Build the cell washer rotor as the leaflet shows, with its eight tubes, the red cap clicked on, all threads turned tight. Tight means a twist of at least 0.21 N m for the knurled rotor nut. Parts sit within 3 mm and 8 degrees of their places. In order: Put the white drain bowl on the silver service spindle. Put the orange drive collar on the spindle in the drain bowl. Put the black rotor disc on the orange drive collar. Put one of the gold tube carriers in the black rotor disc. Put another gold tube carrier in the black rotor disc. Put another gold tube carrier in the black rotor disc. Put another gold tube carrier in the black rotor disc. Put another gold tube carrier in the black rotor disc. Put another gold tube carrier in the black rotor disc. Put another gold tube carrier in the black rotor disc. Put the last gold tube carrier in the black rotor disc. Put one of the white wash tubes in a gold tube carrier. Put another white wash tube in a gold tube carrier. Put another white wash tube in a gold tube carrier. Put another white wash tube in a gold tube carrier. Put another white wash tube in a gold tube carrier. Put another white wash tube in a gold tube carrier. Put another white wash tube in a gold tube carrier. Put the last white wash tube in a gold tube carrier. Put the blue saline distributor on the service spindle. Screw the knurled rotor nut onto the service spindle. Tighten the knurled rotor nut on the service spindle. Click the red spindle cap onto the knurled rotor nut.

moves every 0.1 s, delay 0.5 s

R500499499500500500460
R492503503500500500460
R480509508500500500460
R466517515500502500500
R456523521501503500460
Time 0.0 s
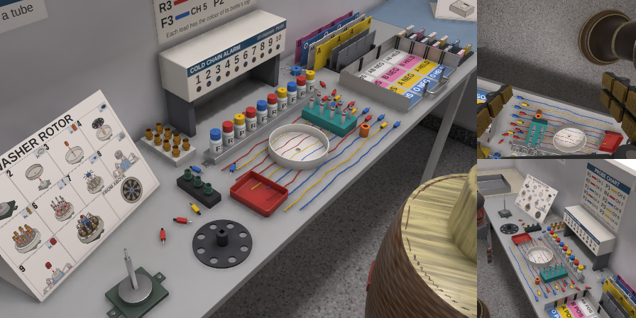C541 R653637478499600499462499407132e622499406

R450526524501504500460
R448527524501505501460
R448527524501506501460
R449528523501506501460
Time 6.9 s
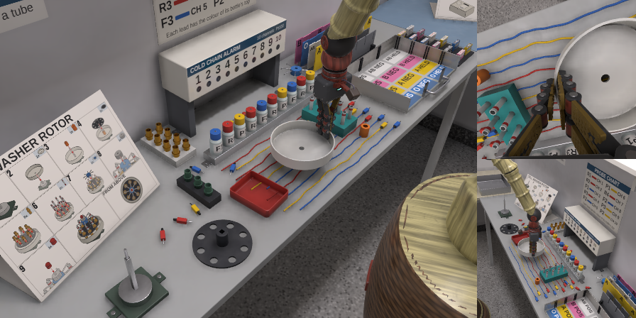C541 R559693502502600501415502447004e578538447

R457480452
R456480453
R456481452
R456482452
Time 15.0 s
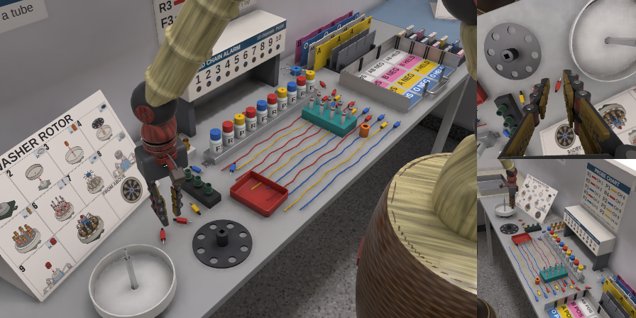C541 R462681417500600499415499447022e525528403

hold
hold
hold
hold
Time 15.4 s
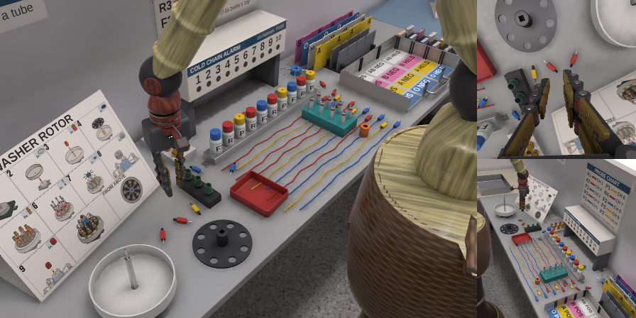C541 R462681436499600498415499447022e524527422

hold
hold
hold
R504498501500500500522
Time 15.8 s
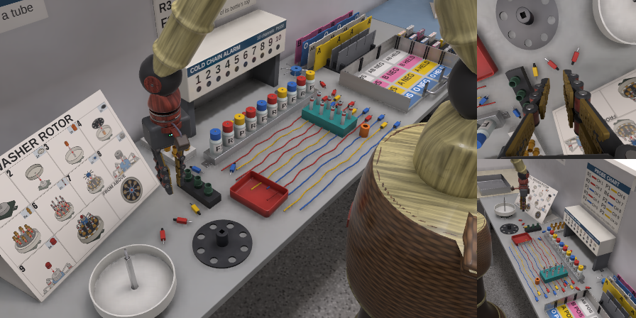C541 R462681437499600499415499447022e524527423

R515499509
R528499519
R542499528500499500500
R551499534500498500500
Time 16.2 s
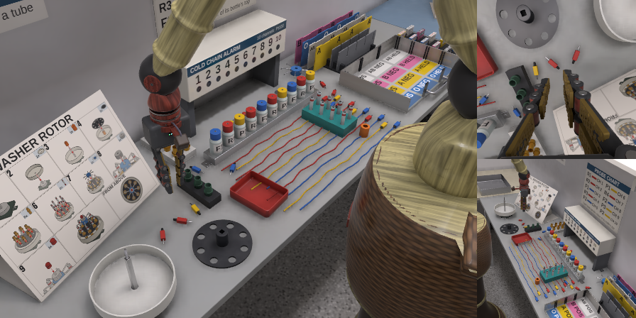C541 R462681438500600499415499447022e524528424

R556500536500498500500
R556500536500498500500
R555500536501497499500
R555501537501496499500
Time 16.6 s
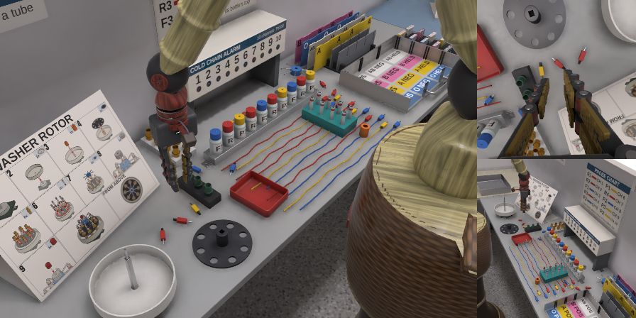C541 R467681441500600499415499447026e527526426

R555501537501496499500
R556501536501497499500
R556501536501497499500
R556502536501496498500
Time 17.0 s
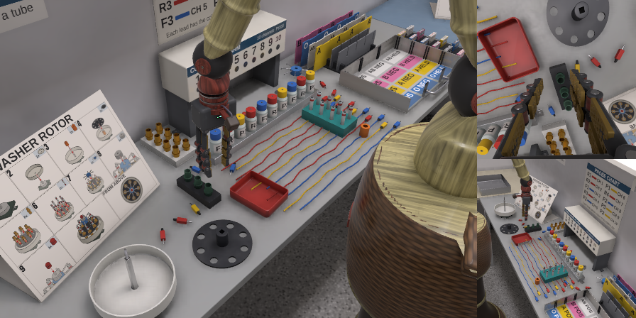C541 R488681456499600498417498445044e537521435

R555503537501496498500
R555503536501496498500
R556503536501496499500
R556503535502496499500
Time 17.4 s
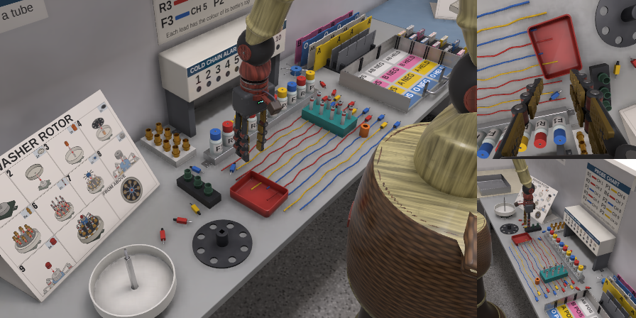C541 R508682469499600498419498441044e549518445

R556504535502496498500
R555504535501496498500
R555505536501496498500
R555506536501497499500
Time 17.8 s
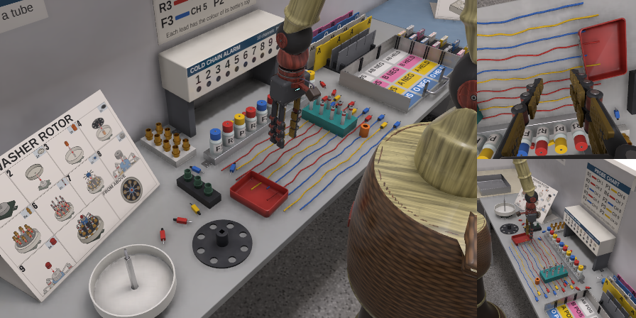C541 R533684486499600498423498436044e560518455

R554507536502497499500
R554509535502497498500
R554511535501497498500
R552514534
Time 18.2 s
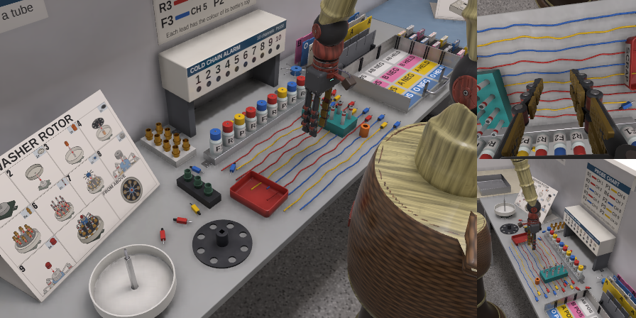C541 R556686501500600498427499432044e574520465

R544518528501499499500
R532521521
R518518511
R507513504
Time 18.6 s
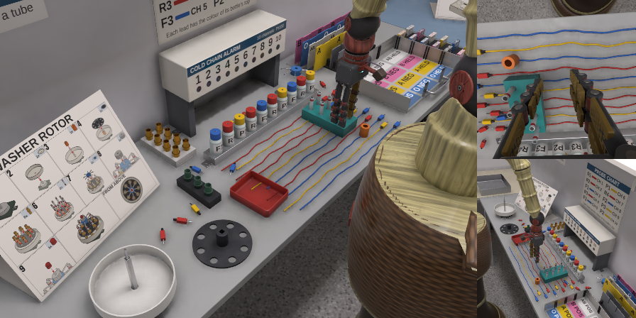C541 R578689516500600499430499428044e588524475

R501506500
R500501499501499499500
hold
hold
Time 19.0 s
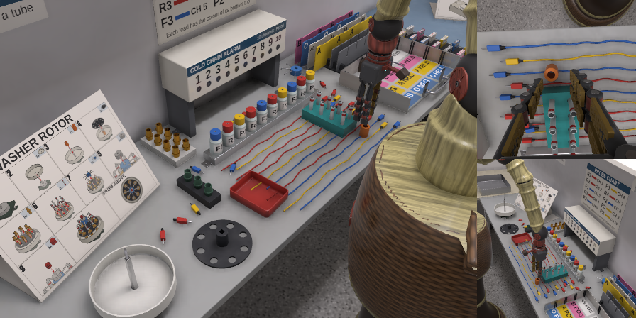C541 R596697528500600499431499427044e599533484

R499507498
R498514497
R498519496
R499516498500500500473
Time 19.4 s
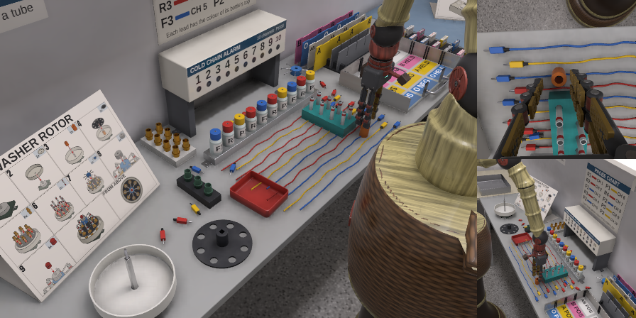C541 R598701529501600500432500427044e599536486

R500509498
hold
R501498499
hold
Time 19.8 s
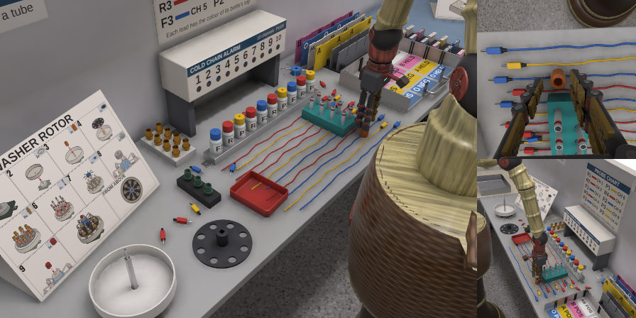C541 R597704528501600500432500427044e599538488

hold
hold
hold
hold
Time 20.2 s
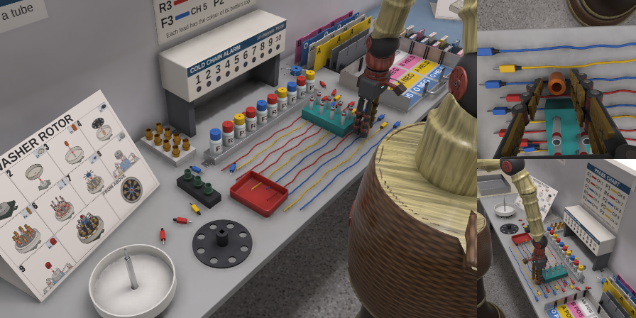C541 R597709528501600499432500427043e599542490

hold
R499496498
R496484495
R490470489
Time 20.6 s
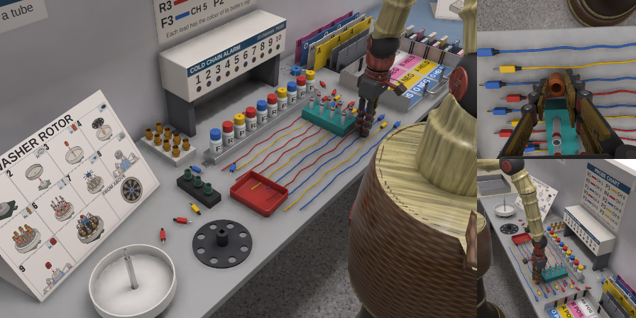C541 R597709528501600500432500427025e599542490

R478463478
R465464466
R457469459
R455473457
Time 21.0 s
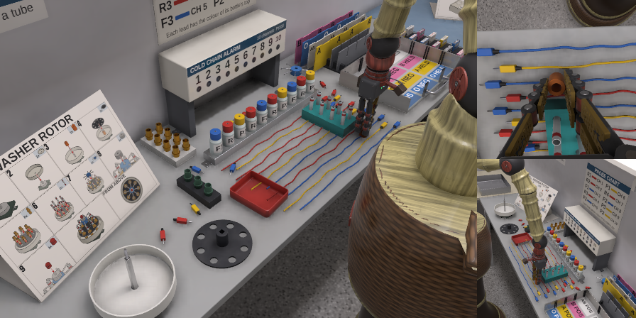C541 R597709528501600500432500427025e598542490

R455476457499500501500
R454478457
R454480455
R453481454
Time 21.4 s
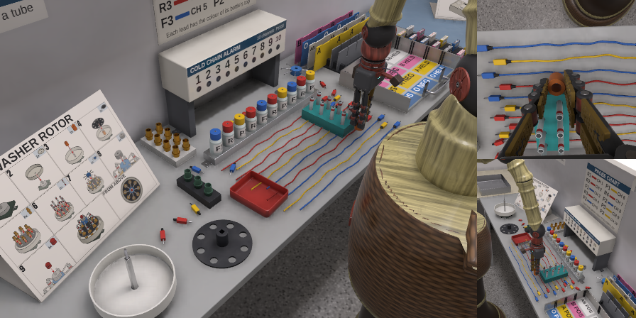C541 R588696520501600501432501427025e593530480

R453481454
R452482455
R452483455
R452484455
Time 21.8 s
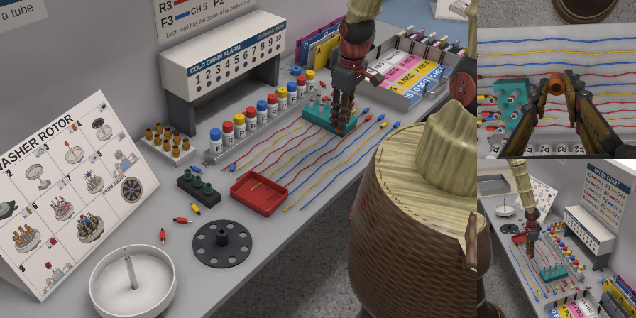C541 R569686503502600501432502427025e581519466

R452484454
R452485454
R452485454498500502500
R452486454
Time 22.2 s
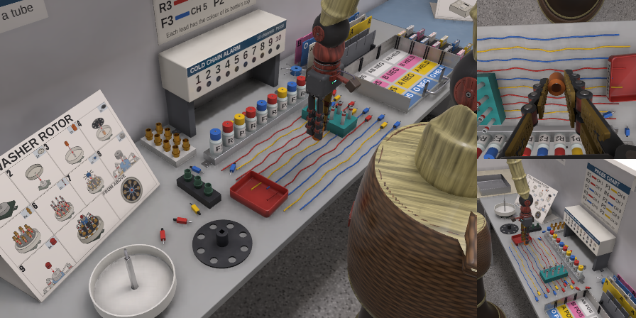C541 R550679485502600501432503427025e571512451

R452486454
R452486454
R452487454
R451487455
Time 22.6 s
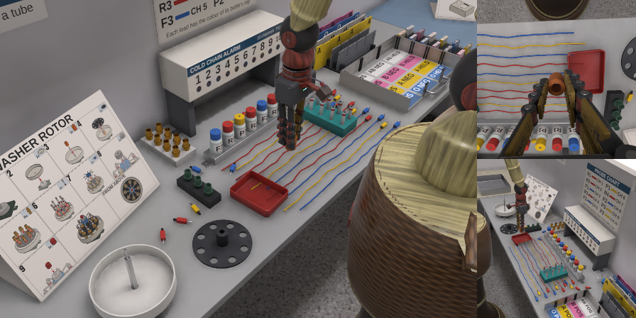C541 R530672467502600502432503427025e563508437

R452488455
R452488456
R452489456
R452489455
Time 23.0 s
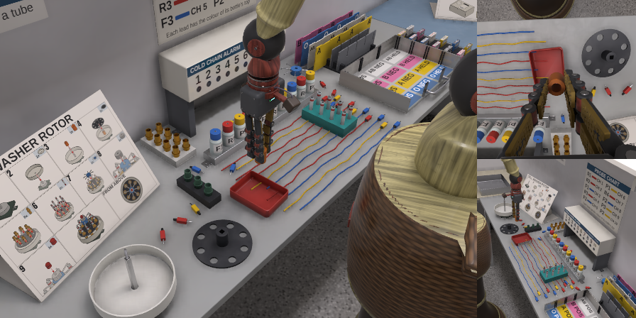C541 R511667448502600501432502427025e556506425

R452489455
R452490455
R452491455
R453492456
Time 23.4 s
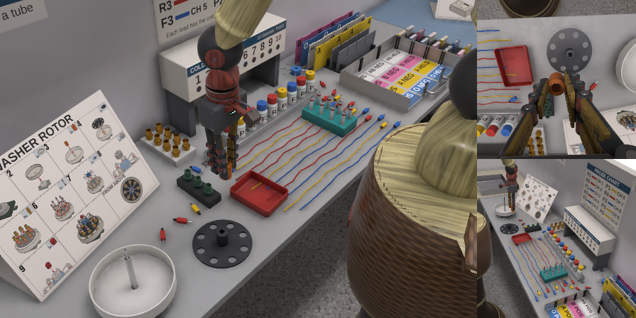C541 R490662430502600501432502427025e549507416

R454492458
R458494461
R467497469
R477500478
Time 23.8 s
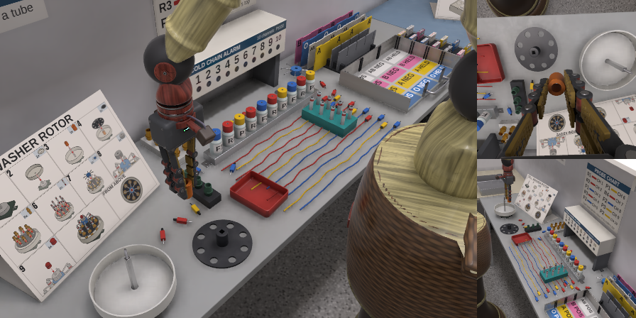C541 R470659411502600501432502427025e540511407

R487503487
R493505493
R498505498
R500503500
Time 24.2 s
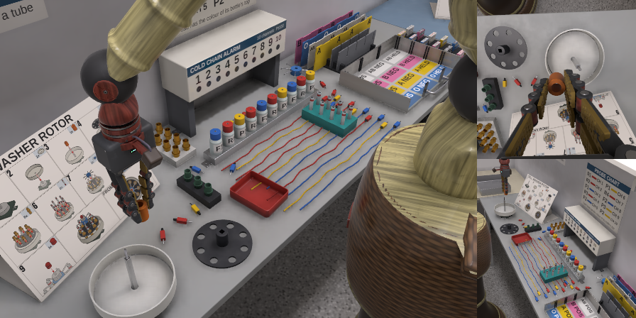C541 R451656393502600501432502427025e530517399

R501501500
hold
hold
hold
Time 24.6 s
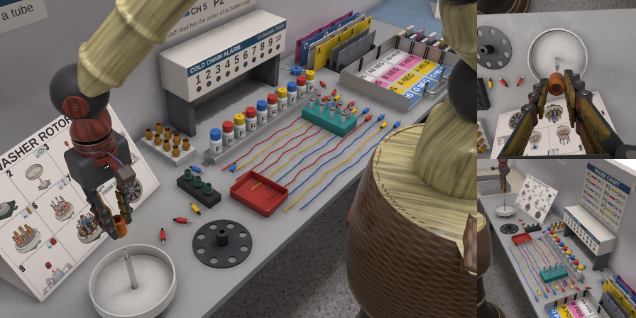C541 R444658386501600500432501427025e525522395

hold
hold
R502497502
hold
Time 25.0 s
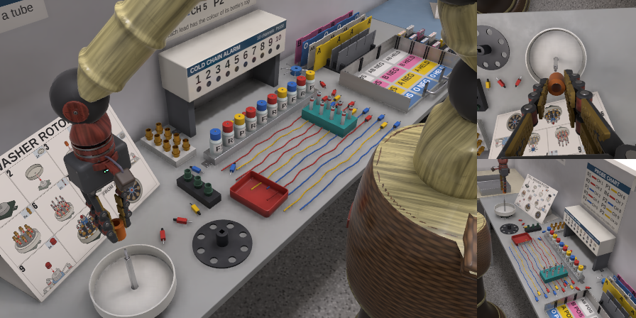C541 R443659386501600500432501427025e524523395

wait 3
R504511500
R505524499
R505531498
R503527499
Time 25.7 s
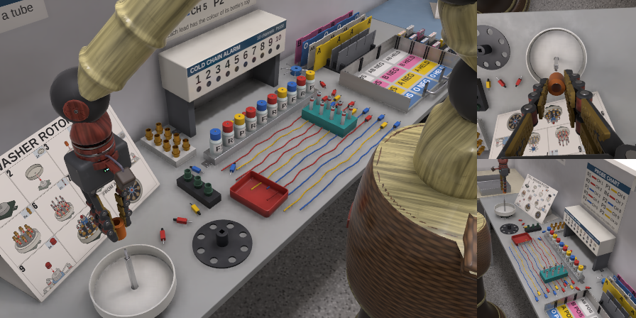C541 R443659386501600500432501427025e524522395

R503522500
R503517500
R502512500
R502508501
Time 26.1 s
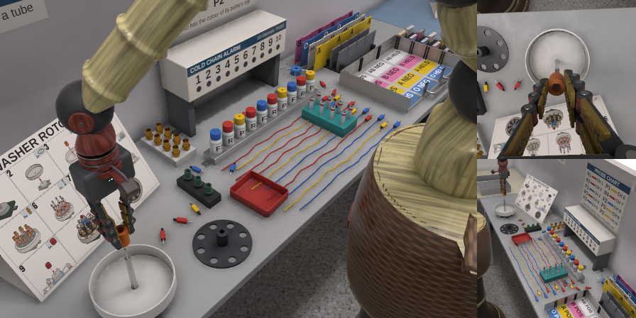C541 R444666386501600500432501427025e522525395

R501503501
hold
hold
hold
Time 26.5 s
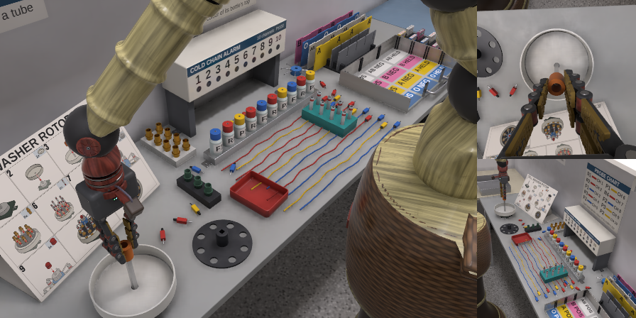C541 R445675386501600500432501427025e519530394

R502512500
R501526501
R502536501
R501535501
R501533501
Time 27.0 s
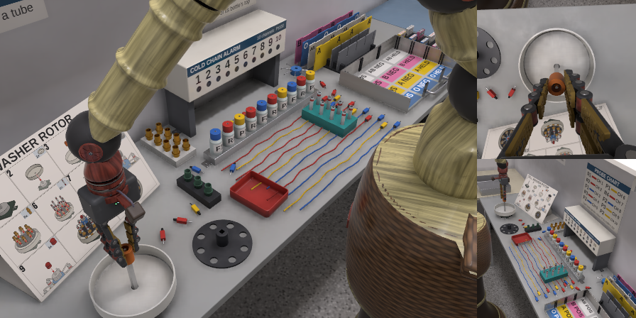C541 R445677386501600500432501427025e518532394

R502529501
R502521501
R502513500500500501513
R501505500
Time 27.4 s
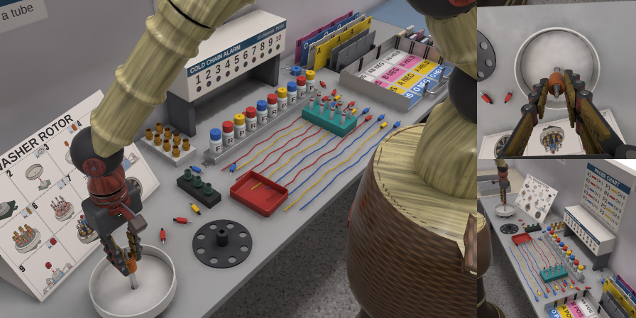C541 R445687386502600500432501427025e514538394

hold
hold
hold
hold
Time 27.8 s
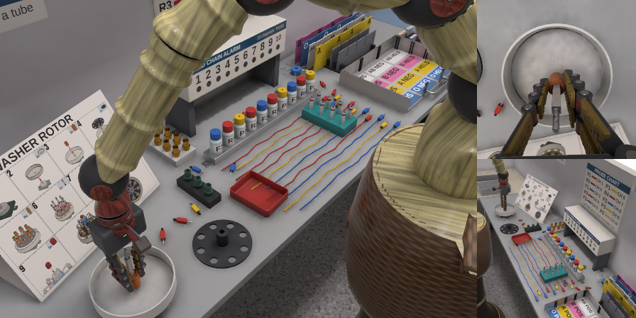C541 R445700386502600500432501427025e509547393

R502495501
R502481501
R502465501
R501450500
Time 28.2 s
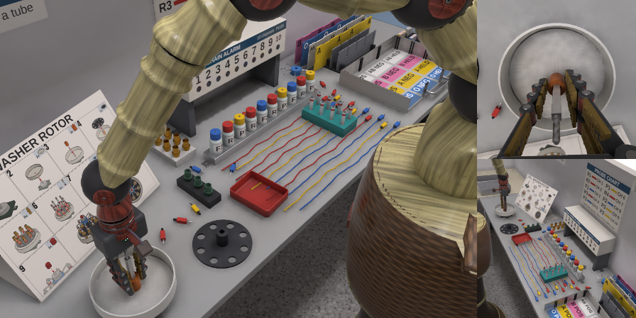C541 R445701386501600500432501427032e509548393

R503443501500500500510
R505439503
R511442509
R526462521
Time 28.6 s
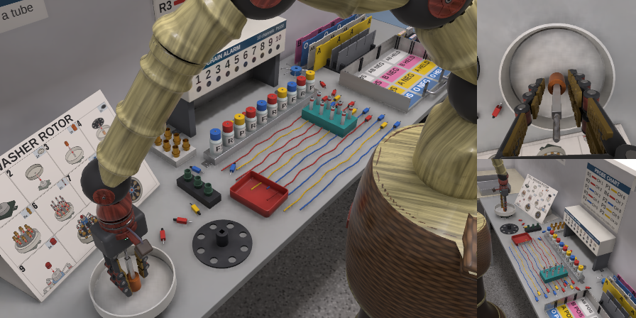C541 R445699386501600500432501427038e510547393

R541485533
R550508540
R550519540
R549528538
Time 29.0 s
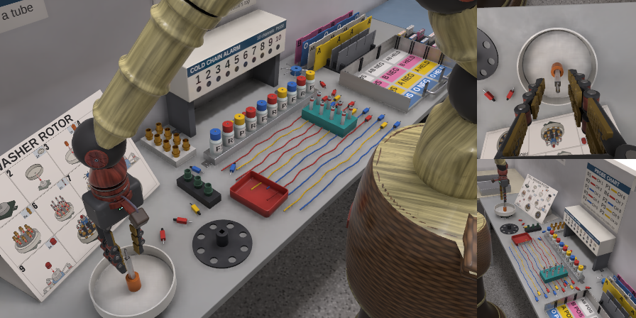C541 R446678386500600500432500427039e518531394

R546531535500500499500
R545535534
R542537533
R536536527
